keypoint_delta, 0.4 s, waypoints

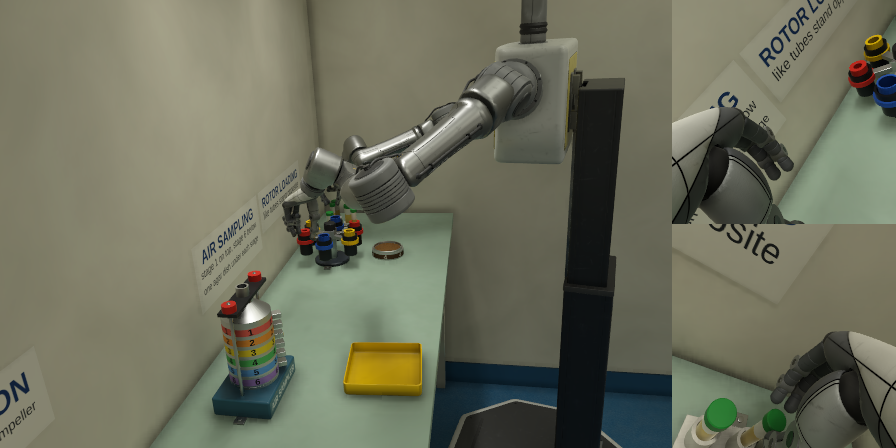R -64 638 2053, 0 100 -1, -87 0 49, 26, tips 15 30 134, 26 72 136, 7 72 135, -11 44 71. L -127 537 1462, 0 100 0, 74 0 -67, 49, tips 13 -18 134, 25 -83 135, 7 -84 136, -11 -43 71. Base. Camera 1589, -3 33 94, 100 8 0

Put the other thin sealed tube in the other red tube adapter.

R500506500478500512523500487t502517496i499489498m500490498r500500497 L500500500496500503503500497t500500500i500500500m500500500r500500500 B500500500
